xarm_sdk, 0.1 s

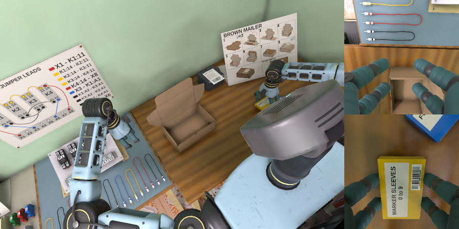R 402 -408 37, 0 0 -100, -100 -3 0, 50, tips 19 -33 131, 19 33 131, -19 33 131, -19 -34 131. L 483 266 251, 0 -13 -99, 100 2 0, 30, tips 19 23 131, 19 -23 131, -19 -23 131, -19 23 130. Base. Camera 3 222 888, 59 -18 -79, -50 -85 -18
right.set_servo_cartesian([401.7, -407.8, 36.7, -179.9, -0.1, -88.5])
right.set_gripper_position(380)
right.move_thumb(18.8, -33.1, 130.7)
right.move_index(18.6, 33.0, 130.9)
right.move_middle(-18.6, 32.6, 130.9)
right.move_ring(-18.6, -33.7, 131.0)
left.set_servo_cartesian([482.7, 265.5, 250.9, 179.9, 7.7, 91.2])
left.set_gripper_position(231)
left.move_thumb(18.6, 23.2, 130.7)
left.move_index(18.6, -23.3, 130.6)
left.move_middle(-18.6, -23.0, 131.0)
left.move_ring(-18.6, 22.7, 130.4)
base.move(0.0, 0.0, 0.0)

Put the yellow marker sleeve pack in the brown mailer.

right.set_servo_cartesian([401.4, -407.5, 68.1, -180.0, -0.1, -88.5])
right.set_gripper_position(266)
right.move_thumb(18.8, -28.2, 130.0)
right.move_index(18.6, 23.4, 129.2)
right.move_middle(-18.6, 24.0, 129.5)
right.move_ring(-18.6, -24.5, 129.5)
left.set_servo_cartesian([482.7, 265.6, 250.9, 179.8, 7.7, 91.2])
left.move_index(18.6, -23.3, 130.7)
left.move_middle(-18.6, -22.6, 131.0)
left.move_ring(-18.6, 22.6, 130.2)
